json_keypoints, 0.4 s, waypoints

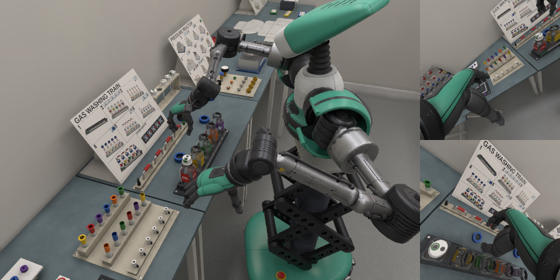R 500 -14 188, 1 -1 -100, 89 -45 1, 42, tips 15 18 124, 24 75 125, 6 76 126, -9 40 66, -21 39 59. L 378 432 298, -1 0 -100, -94 34 1, 96, tips 15 12 123, 21 -106 124, 4 -106 125, -13 -107 122, -28 -104 102. Base. Camera 375 967 908, 2 -79 -62, -100 -1 -2
{"right": {"points": [499.1, -11.9, 307.5, 472.2, 0.3, 187.2, 527.4, -27.4, 187.9], "thumb": [14.9, 18.5, 124.4], "index": [23.9, 75.0, 125.3], "middle": [6.1, 75.6, 125.6], "ring": [-9.4, 40.3, 65.7], "little": [-21.3, 39.3, 59.3]}, "left": {"points": [378.9, 433.0, 418.0, 323.2, 452.1, 298.4, 432.4, 412.8, 297.6], "thumb": [15.1, 12.0, 123.1], "index": [21.1, -105.7, 124.2], "middle": [4.0, -106.3, 125.3], "ring": [-12.5, -106.8, 121.6], "little": [-28.1, -104.4, 102.2]}, "base": [0.0, 0.0, 0.000]}

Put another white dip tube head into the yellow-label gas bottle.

{"right": {"points": [530.9, -164.1, 300.7, 501.9, -157.8, 180.4, 561.7, -172.7, 181.0], "thumb": [15.0, 18.2, 124.4], "index": [23.9, 75.1, 125.3], "middle": [6.0, 75.6, 125.6], "ring": [-9.4, 40.3, 65.8], "little": [-21.2, 39.3, 59.4]}, "left": {"points": [378.5, 433.1, 418.1, 322.9, 452.4, 298.5, 432.1, 413.1, 297.7]}, "base": [0.1, 0.0, 0.000]}
